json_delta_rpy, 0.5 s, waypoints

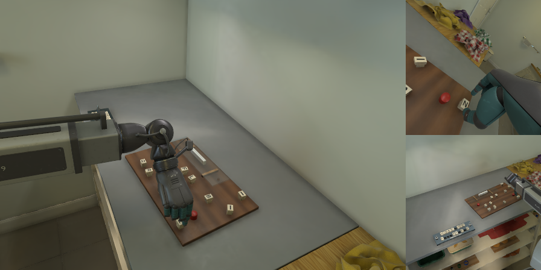R 556 -282 61, -1 0 -100, -23 -97 0, 15, tips 15 24 122, 15 72 123, 6 36 87, -9 31 78, -18 32 70. Base. Camera 216 -673 654, 60 59 -54, 72 -69 6

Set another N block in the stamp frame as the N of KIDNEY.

{"arm": {"position": {"x": 1.5, "y": 0.3, "z": -22.7}, "rotation": {"roll": -0.1, "pitch": 0.0, "yaw": 0.5}, "grip": 0.16, "thumb": {"thumb_x": -0.2, "thumb_y": -0.1, "thumb_z": 0.0}, "index": {"index_x": -0.1, "index_y": -0.6, "index_z": 0.0}, "middle": {"middle_x": 0.0, "middle_y": 0.1, "middle_z": 0.0}, "ring": {"ring_x": 0.0, "ring_y": -0.3, "ring_z": -1.1}, "little": {"little_x": 0.3, "little_y": 0.3, "little_z": 0.8}}}
